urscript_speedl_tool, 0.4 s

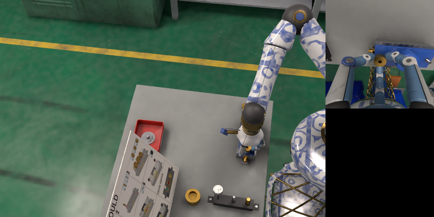R 185 1485 723, 0 100 1, 59 -1 80, 27, tips 0 -22 146, 20 11 147, -16 9 147. Base. Camera 1558, -7 85 52, 100 9 0

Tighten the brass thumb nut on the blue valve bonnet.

speedl(in_tool([0.001, -0.002, -0.001, 0.00, 0.00, 0.54]), a=5)
rq_move(237)
set_thumb([0.000, 0.005, -0.001])
set_index([-0.010, -0.006, -0.003])
set_middle([0.010, -0.005, -0.003])
set_base([0.000, 0.000, 0.000])
